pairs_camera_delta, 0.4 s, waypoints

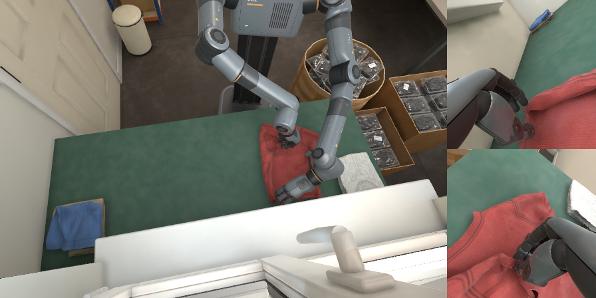R 260 -38 1021, -30 36 88, 95 10 29, 0, tips 16 43 121, 24 56 124, 6 56 124, -13 51 121. L 243 184 936, -25 53 81, 82 -33 47, 30, tips 17 -24 124, 26 -70 124, 6 -70 125, -15 -70 121. Base. Camera 974, 1 -38 -93

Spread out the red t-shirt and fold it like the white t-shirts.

R: position x=+0 y=-1 z=+0 thumb thumb_x=+6 thumb_y=+29 thumb_z=-16 index index_x=-2 index_y=-20 index_z=-9 middle middle_x=+0 middle_y=-11 middle_z=-5 ring ring_x=+0 ring_y=+0 ring_z=+0 | L: position x=+12 y=-9 z=-18 rotation rx=+1.4 ry=+2.1 rz=-4.4 grip=-1 thumb thumb_x=+0 thumb_y=+0 thumb_z=+0 index index_x=+0 index_y=-1 index_z=+0 middle middle_x=+0 middle_y=+0 middle_z=+0 ring ring_x=+0 ring_y=-1 ring_z=+0 | base forward=+0 left=+0 turn_left=+0.0
